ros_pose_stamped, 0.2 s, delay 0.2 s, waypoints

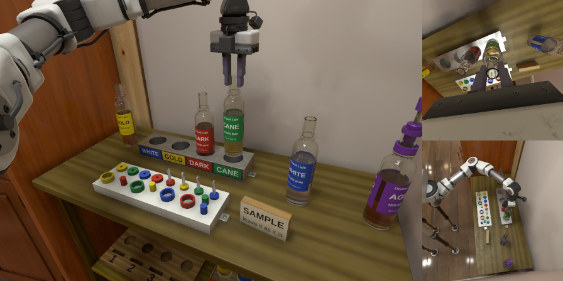R 767 -89 284, 1 0 -100, -12 -99 0, 25. Base. Camera 176 -319 457, 78 40 -48, 44 -90 -4
pose: {position: {x: 0.7675, y: -0.0889, z: 0.2845}, orientation: {x: 0.998, y: -0.063, z: 0.006, w: 0.000}}
gripper: {position: 0.0255}
base: {forward: 0.0000, left: 0.0000, turn_left: 0.000}

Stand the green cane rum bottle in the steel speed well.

pose: {position: {x: 0.7676, y: -0.0885, z: 0.2516}, orientation: {x: 0.998, y: -0.063, z: 0.005, w: 0.000}}
gripper: {position: 0.0000}
base: {forward: 0.0002, left: 0.0001, turn_left: 0.000}
